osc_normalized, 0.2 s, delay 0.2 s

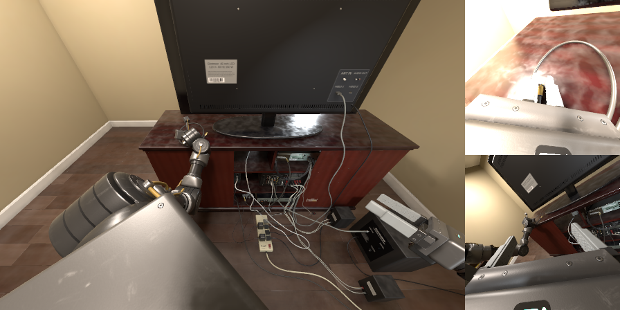R 493 -47 836, 25 97 -7, 87 -25 -43, 110. L 446 798 652, 21 88 -43, 83 -40 -40, 15. Head 45 41. Camera 110 59 1160, 53 53 -66, 70 -71 0

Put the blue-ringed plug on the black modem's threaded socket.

[0.000, 0.000, 0.000, 0.000, 0.000, 0.000, -1.00, -0.005, 0.007, -0.009, -0.087, -0.176, 0.000, 0.72, 0.000, 0.000]
